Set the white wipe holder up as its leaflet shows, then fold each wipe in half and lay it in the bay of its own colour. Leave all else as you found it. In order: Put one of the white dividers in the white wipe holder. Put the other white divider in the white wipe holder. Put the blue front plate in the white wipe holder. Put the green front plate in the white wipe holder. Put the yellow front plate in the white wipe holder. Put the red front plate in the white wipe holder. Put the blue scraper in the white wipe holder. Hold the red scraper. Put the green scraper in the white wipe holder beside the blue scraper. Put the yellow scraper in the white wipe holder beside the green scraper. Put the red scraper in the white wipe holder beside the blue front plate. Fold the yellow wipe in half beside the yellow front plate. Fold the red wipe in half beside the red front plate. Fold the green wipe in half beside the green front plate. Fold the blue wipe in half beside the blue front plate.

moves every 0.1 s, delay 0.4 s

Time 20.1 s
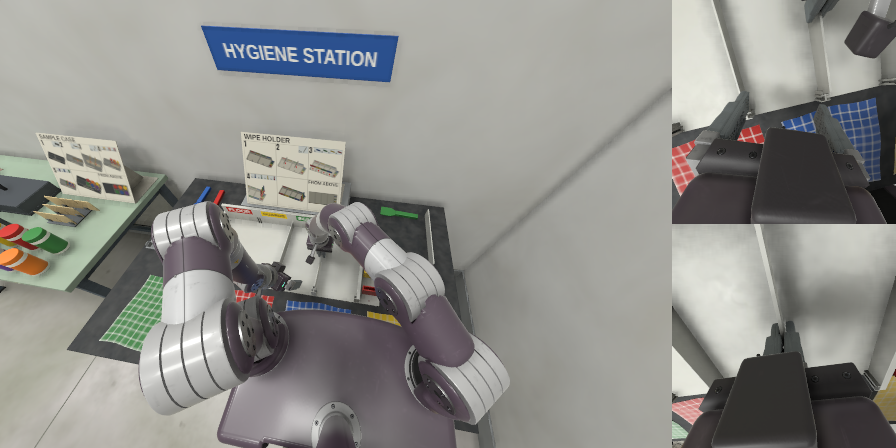C554 R489709360502600508599500484007e513599318 L459692327523590537586499448094e451571294

R502505499
R502506499
R502508499
R502509499
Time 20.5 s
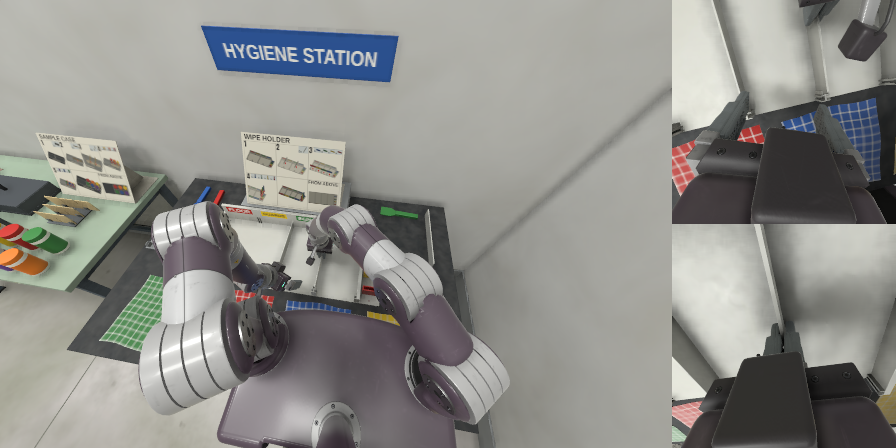C554 R489712360502600508599500484007e513601318 L459692327523590537586499449094e451571294

R501500500500500500500
hold
R501500499
hold
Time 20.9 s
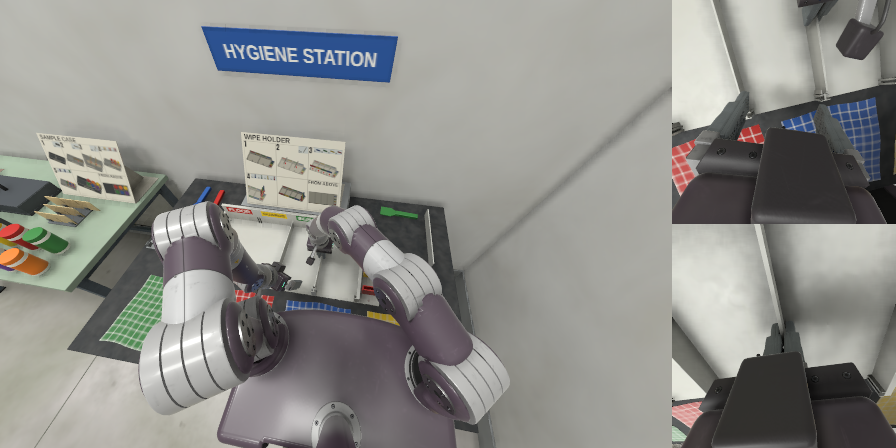C554 R489712361501600507599500484008e512602319 L459692327523590537586499448094e451571295

hold
hold
hold
R502500498500501499500
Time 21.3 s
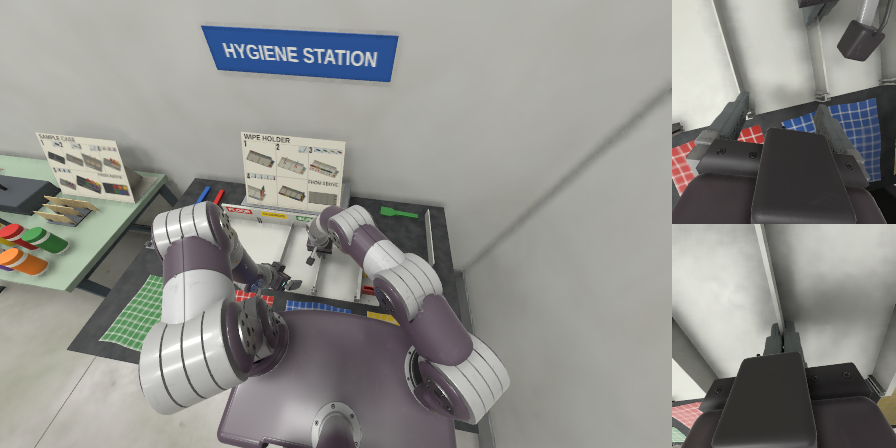C554 R489712360501600508599500484007e512602318 L459692327523590537586499449094e451571294

R502499498
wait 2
R502498498
hold
R501499499500500500500
